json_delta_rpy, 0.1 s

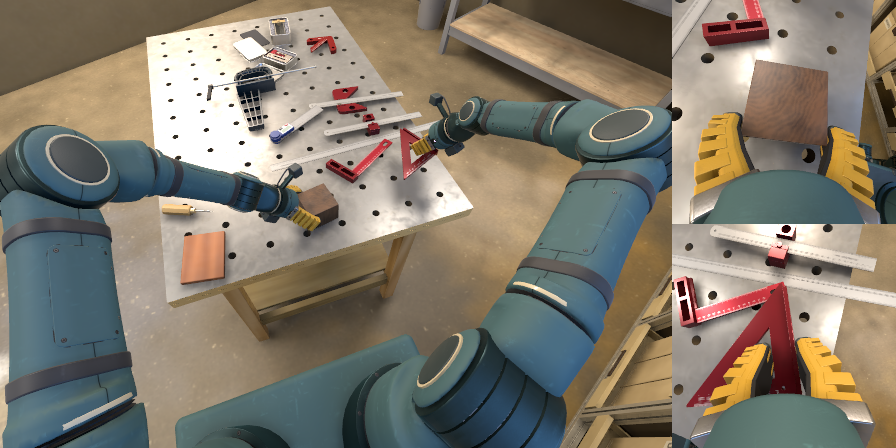R 640 -476 86, 53 22 -82, 39 -92 0, 23. L 568 -116 45, 11 -66 -74, -99 -17 0, 74. Camera 76 -24 730, 52 -18 -84, -33 -94 0

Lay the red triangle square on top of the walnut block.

{"right": {"position": {"x": -1.4, "y": 16.9, "z": 2.4}, "rotation": {"roll": 0.2, "pitch": 0.4, "yaw": 2.4}, "grip": 0.17}, "left": {"position": {"x": 0.0, "y": -0.1, "z": 0.0}, "grip": 0.71}}
